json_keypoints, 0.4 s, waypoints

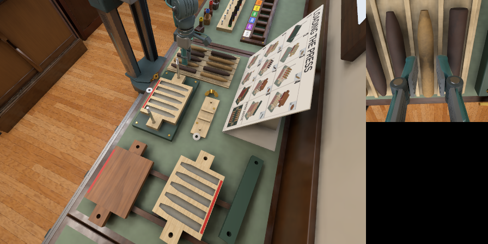R 560 -220 40, 0 0 -100, 22 -98 0, 23. Base. Camera 918 -696 580, -30 34 -89, 81 59 -4
{"arm": {"points": [560.1, -219.8, 159.5, 554.9, -198.8, 39.5, 564.3, -240.9, 39.5]}, "base": [0.0, 0.0, 0.000]}

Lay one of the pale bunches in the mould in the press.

{"arm": {"points": [559.4, -220.5, 149.9, 555.5, -202.0, 30.0, 563.4, -237.3, 29.8]}, "base": [0.1, -0.2, 0.000]}
